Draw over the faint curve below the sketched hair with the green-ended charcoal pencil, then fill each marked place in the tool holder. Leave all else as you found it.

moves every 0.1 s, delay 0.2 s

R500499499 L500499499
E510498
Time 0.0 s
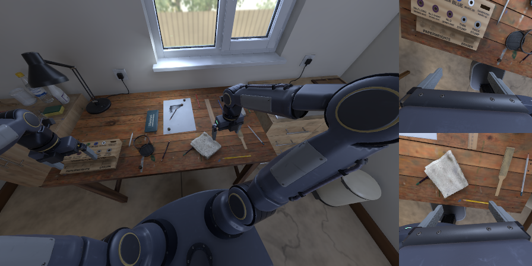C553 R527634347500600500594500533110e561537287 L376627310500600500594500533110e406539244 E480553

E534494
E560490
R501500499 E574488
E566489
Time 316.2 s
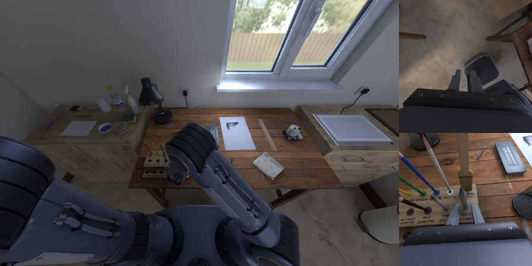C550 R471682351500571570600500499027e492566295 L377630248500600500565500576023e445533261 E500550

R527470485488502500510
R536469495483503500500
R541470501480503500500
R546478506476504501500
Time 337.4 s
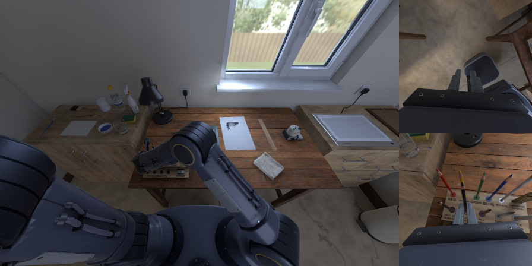C550 R432671353487577562598500520007e493570301 L377630248500600500565500576023e445533261 E500550

R501500500
hold
hold
hold
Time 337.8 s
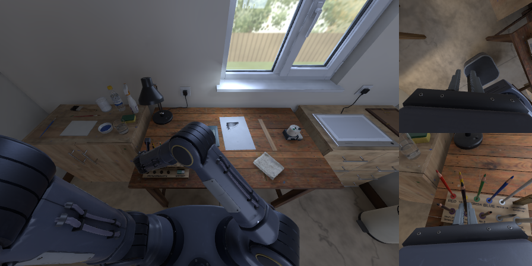C550 R432671354487577563598500521007e492570300 L377630248500600500565500576023e445533261 E500550

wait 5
R501502499
R502505498
R501505498
R501503499
R501501500
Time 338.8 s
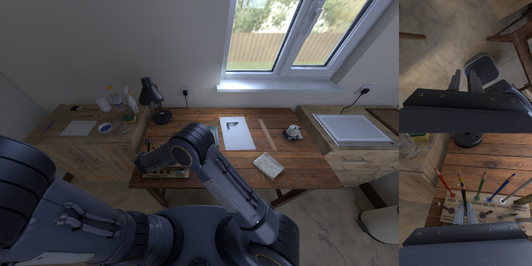C550 R432673354487577563598500520007e492571300 L377630248500600500565500576023e445533261 E500550

R501501501
R501501501
R501501500501500500500
R501501498504500501500
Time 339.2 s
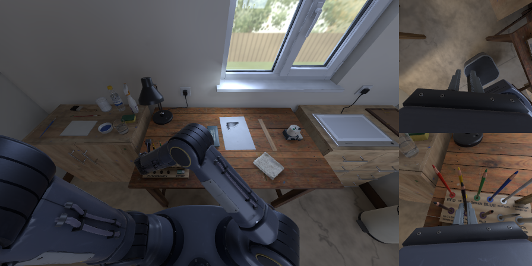C550 R432674354487577563598500520007e491572300 L377630248500600500565500576023e445533261 E500550

R501501495507500501500
R501500496505500501500
R501500498
hold
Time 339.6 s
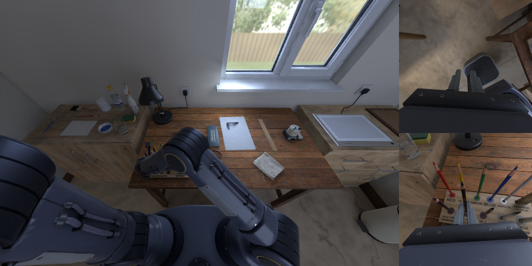C550 R432675353486572568598500521007e488572297 L377630248500600500565500576023e445533261 E500550

hold
R502502496507500501500
R503505493513500503500
R501508492513500503500
R501510495509500502500
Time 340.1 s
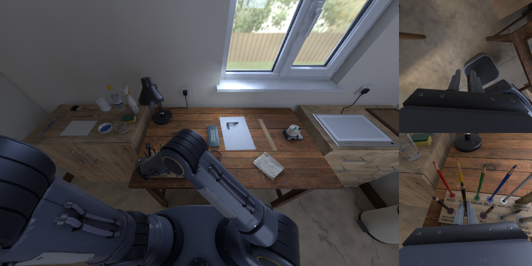C550 R432675353486569571598500520007e486573294 L377630248500600500565500576023e445533260 E500550

R502511498505500501500
R501510499503500501500
R500508499
R501506499500500500516
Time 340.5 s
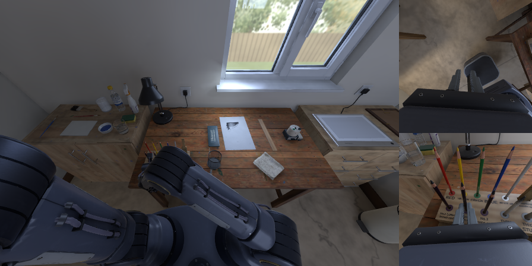C550 R433680351484558580598500520007e479578287 L377630248500600500565500576023e445533261 E500550

hold
hold
hold
hold
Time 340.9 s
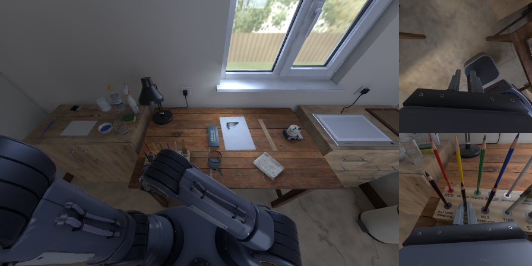C550 R433683351484557580598500520007e477581287 L378630248500600500565500576023e445533261 E500550

R501500500
hold
hold
hold
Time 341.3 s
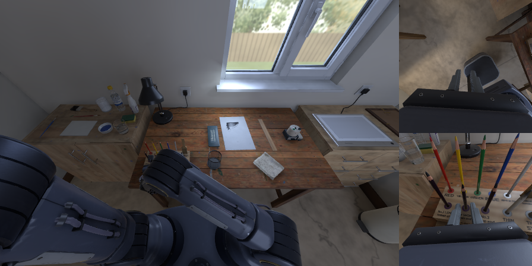C550 R433683351484557580598500520023e477581287 L377630248500600500565500576023e445533261 E500550

hold
hold
hold
hold
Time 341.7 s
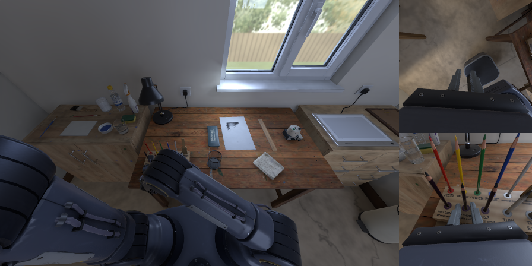C550 R433683351484557580598500520023e477581287 L377630248500600500565500576023e445533261 E500550

hold
hold
hold
hold
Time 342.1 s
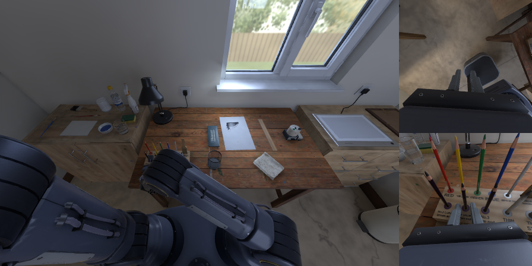C550 R433683351484557580598500520023e477581287 L377630248500600500565500576023e445533261 E500550

R504490485499500500503
R508481471498501500515
R510476468492502499500
R513474472485504497536
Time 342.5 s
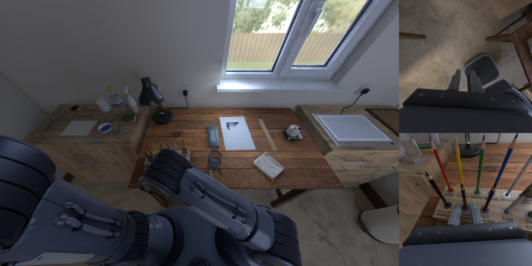C550 R434681349484558580598500520023e478579286 L378630248500600500565500576023e445533261 E500550

R515471476478506496500
R515470477474508496540
R515468478472508497527
R514468478472507497533
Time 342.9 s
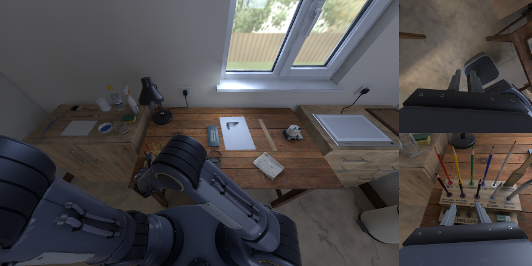C550 R438670336490573567599500515052e489564287 L378630248500600500565500576023e445533261 E500550

R513469478473506498500
R511473480477506499500
R508481487485504500500
R505488493491503500500
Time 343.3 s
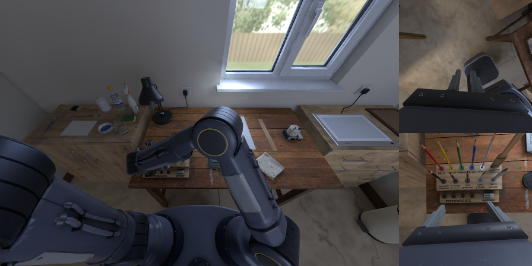C550 R444657327499594534600500504100e508556299 L377630248500600500565500576023e445533261 E500550

R503495496495501500500
R501497498497501500500
R501499499
hold
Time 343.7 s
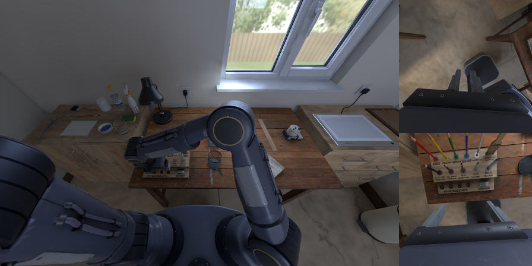C550 R446651323500598519600500500100e514555303 L377630248500600500565500576023e445533261 E500550

hold
hold
hold
hold
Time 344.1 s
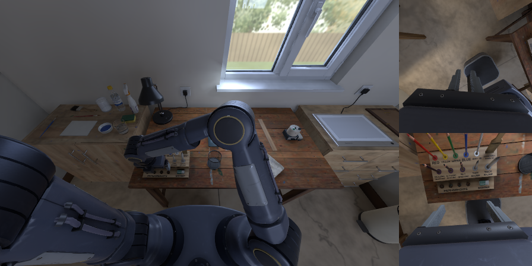C550 R446651323500598517600500499100e514555303 L377630248500600500565500576023e445533261 E500550

hold
hold
hold
hold
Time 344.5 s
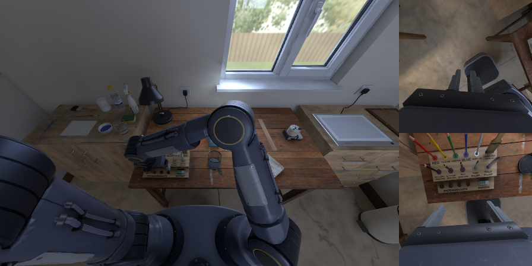C550 R446651323500598517600500499100e514555303 L377630248500600500565500576023e445533261 E500550

hold
hold
hold
hold
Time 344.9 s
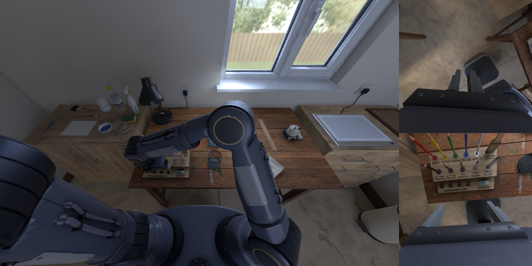C550 R446651323500598517600500499100e514555303 L377630248500600500565500576023e445533261 E500550

done
